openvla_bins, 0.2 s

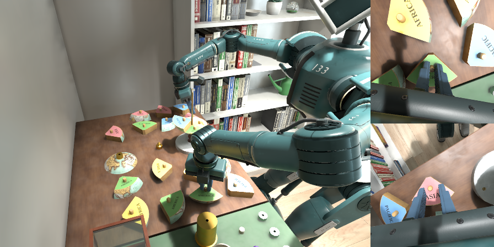R 33 -64 1114, 34 79 51, 2 54 -84, 26. L 65 196 762, 6 74 67, 96 14 -24, 11. Base. Camera 616, -1 -85 -53

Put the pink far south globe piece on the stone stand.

128 128 128 128 128 128 59 128 111 120 128 128 128 0 128 128 128
